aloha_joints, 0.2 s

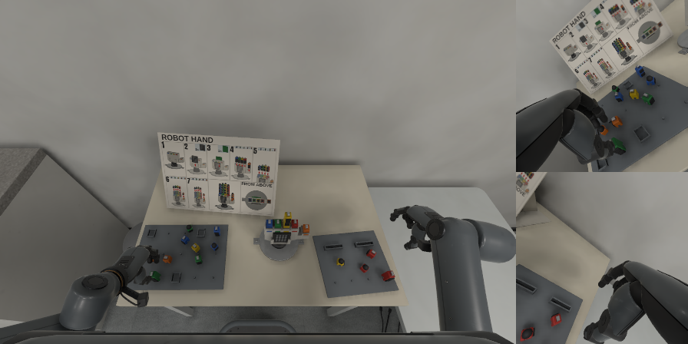R joints -24 13 16 122 28 -67 -13, 390 -420 173, -1 1 -100, 100 -1 -1, 46, tips 17 4 124, 27 89 125, 6 44 74, -13 40 66. L joints -18 85 -55 121 -34 -35 111, 301 312 108, 0 0 -100, -100 0 0, 33, tips 17 -22 124, 26 -71 125, 6 -72 125, -13 -40 66. Torso joints 854. Base. Head 0 53. Camera 124 1 801, 61 0 -79, 0 -100 0
[-0.318, 1.480, -0.958, 2.111, -0.598, -0.614, 1.934, 0.35, 0.017, -0.022, 0.124, 0.026, -0.071, 0.125, 0.006, -0.072, 0.125, -0.013, -0.040, 0.066, -0.416, 0.235, 0.279, 2.126, 0.497, -1.164, -0.225, 0.48, 0.017, 0.004, 0.124, 0.027, 0.089, 0.125, 0.006, 0.044, 0.074, -0.013, 0.040, 0.066, 0.854, 0.000, 0.000, 0.000, 0.001, 0.918]

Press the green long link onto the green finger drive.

[-0.334, 1.437, -0.944, 2.025, -0.650, -0.559, 1.968, 0.35, 0.017, -0.022, 0.124, 0.026, -0.072, 0.125, 0.006, -0.072, 0.125, -0.013, -0.040, 0.066, -0.415, 0.235, 0.279, 2.124, 0.497, -1.163, -0.225, 0.48, 0.017, 0.003, 0.124, 0.028, 0.089, 0.125, 0.006, 0.044, 0.075, -0.013, 0.040, 0.066, 0.854, 0.000, 0.000, 0.000, 0.001, 0.918]
